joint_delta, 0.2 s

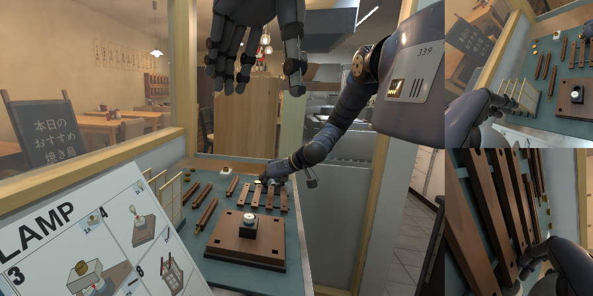R joints -8 50 -47 129 -26 -92 48, 323 -319 30, 0 -61 -79, 100 -1 1, 32, tips 15 23 124, 23 69 125, 6 71 126, -10 40 66, -21 39 59. L joints 62 59 -31 116 98 -90 -9, 450 230 387, 0 0 -100, -50 87 0, 96, tips 15 12 123, 21 -106 124, 4 -106 125, -13 -107 122, -28 -104 102. Torso joints 765. Base. Camera 482 520 380, 4 -97 -24, -100 -5 2

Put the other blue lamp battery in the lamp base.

R501495506498510486497501t500500500i502503501m500500500r500500500l499500500 L501498499499499499500500 B500500500
